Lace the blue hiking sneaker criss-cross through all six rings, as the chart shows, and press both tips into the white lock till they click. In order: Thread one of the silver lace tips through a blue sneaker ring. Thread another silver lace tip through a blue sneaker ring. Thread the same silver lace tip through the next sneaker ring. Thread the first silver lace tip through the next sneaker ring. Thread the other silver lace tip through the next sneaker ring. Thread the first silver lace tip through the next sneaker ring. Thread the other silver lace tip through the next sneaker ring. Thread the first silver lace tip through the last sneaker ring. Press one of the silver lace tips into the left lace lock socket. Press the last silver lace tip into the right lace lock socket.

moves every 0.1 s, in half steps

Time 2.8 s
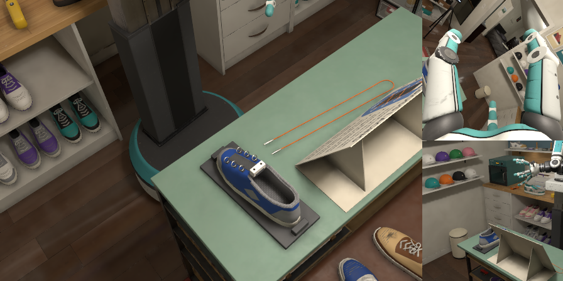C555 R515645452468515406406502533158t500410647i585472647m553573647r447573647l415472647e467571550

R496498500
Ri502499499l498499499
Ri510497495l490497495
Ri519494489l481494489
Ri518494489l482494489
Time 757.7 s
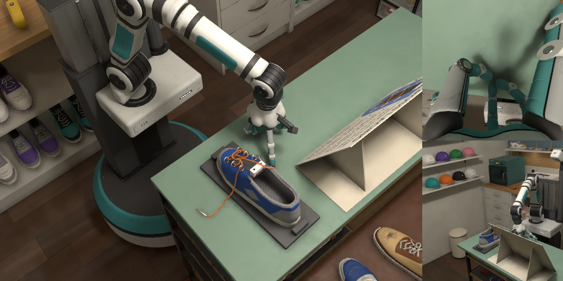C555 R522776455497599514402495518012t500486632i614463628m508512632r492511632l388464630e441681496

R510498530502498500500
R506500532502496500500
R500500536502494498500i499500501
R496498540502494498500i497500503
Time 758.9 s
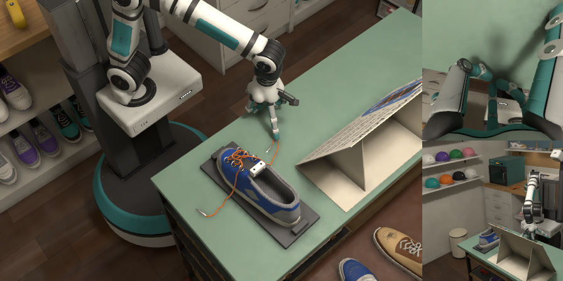C555 R522776475496599514400495506012t500486632i613463629m508512632r492511632l388464630e436679503

hold
hold
hold
hold
R496492498498496500500
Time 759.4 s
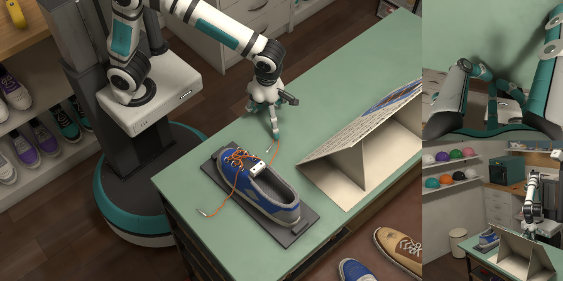C555 R522776475496599514400495506012t500486632i613463629m508512632r492511632l388464630e436679503

R492484494492492498500t500498500i497501503m502501500r499502500
R487476483488482495500t500497500i499500501m502502500r498502500
R484470467486472491500i501500499r498502500
R485472447487460491500
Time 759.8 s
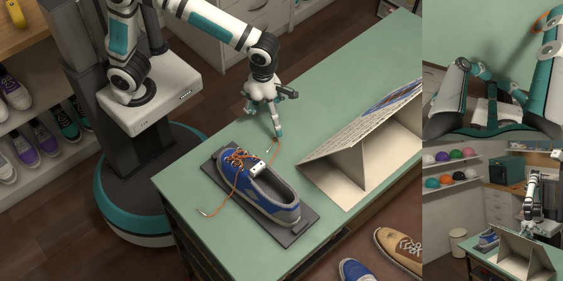C555 R520771470500600504401500489017t500483632i611464630m510513632r490513632l388464629e431678505

R486478433488452493500
R486482429490452495500
R486482431490454495500
R486482433488454495500
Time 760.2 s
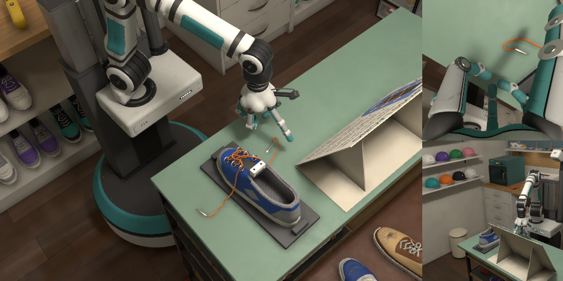C555 R517767454504600497412502453018t500483632i612464630m510514632r490513632l388464630e429677504

R487482435488456495500
R489486448490466497500
R492490466494478498500
R495494484496488500500
